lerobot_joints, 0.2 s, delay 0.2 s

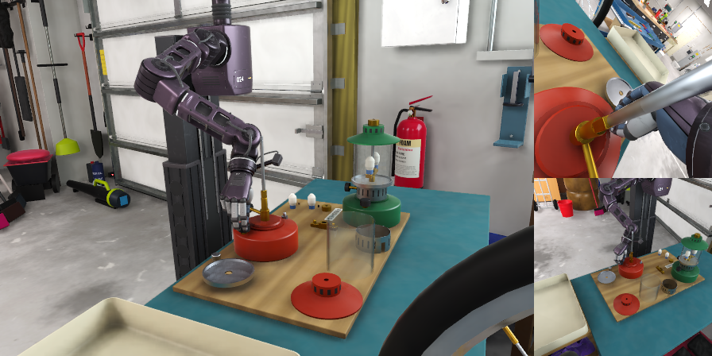R joints 40 76 -75 94 35 -70 116, 388 -495 914, 0 0 -100, 23 -97 0, 20, tips 12 22 104, 20 55 106, 5 55 105, -8 35 47, -18 35 43. Torso joints 802. Base. Camera 862 -1260 1281, -45 85 -28, 89 46 -4
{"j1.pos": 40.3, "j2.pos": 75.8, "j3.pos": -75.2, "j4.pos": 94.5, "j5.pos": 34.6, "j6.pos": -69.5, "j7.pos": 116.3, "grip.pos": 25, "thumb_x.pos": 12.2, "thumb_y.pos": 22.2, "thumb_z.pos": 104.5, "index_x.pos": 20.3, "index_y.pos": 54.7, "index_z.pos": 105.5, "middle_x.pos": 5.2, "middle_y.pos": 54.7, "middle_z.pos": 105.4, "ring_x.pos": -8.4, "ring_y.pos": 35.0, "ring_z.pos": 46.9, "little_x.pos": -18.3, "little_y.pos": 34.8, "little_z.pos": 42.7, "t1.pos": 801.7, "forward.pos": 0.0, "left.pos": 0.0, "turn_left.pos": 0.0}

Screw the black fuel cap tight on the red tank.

{"j1.pos": 38.1, "j2.pos": 80.6, "j3.pos": -76.5, "j4.pos": 97.0, "j5.pos": 29.7, "j6.pos": -55.6, "j7.pos": 105.9, "grip.pos": 30, "thumb_x.pos": 12.2, "thumb_y.pos": 18.9, "thumb_z.pos": 104.5, "index_x.pos": 20.4, "index_y.pos": 58.2, "index_z.pos": 105.6, "middle_x.pos": 5.3, "middle_y.pos": 58.2, "middle_z.pos": 105.5, "ring_x.pos": -8.4, "ring_y.pos": 34.4, "ring_z.pos": 46.9, "little_x.pos": -17.9, "little_y.pos": 34.9, "little_z.pos": 42.6, "t1.pos": 801.8, "forward.pos": 0.0, "left.pos": -0.2, "turn_left.pos": 0.0}
